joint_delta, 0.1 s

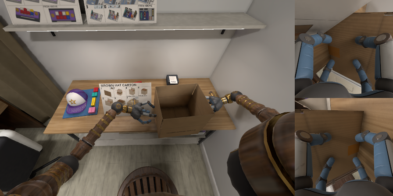R joints 78 65 -108 53 137 -87 103, 548 -535 99, 7 87 -48, -73 -28 -62, 96, tips 0 -59 178, 56 0 179, 0 56 179, -58 0 179. L joints 46 28 -85 90 83 -60 157, 577 -134 99, -5 -87 -48, 68 -38 62, 94, tips 0 55 178, 58 0 179, 0 -59 179, -56 -1 178. Torso joints 449. Base. Camera 109 -17 907, 61 -11 -78, -18 -98 0

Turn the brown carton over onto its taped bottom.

R502504495509492505502485t500508499i493500498m500493498r509500498 L501508488504494501512504t500503501i500500500m500500500r498501501 B500500500
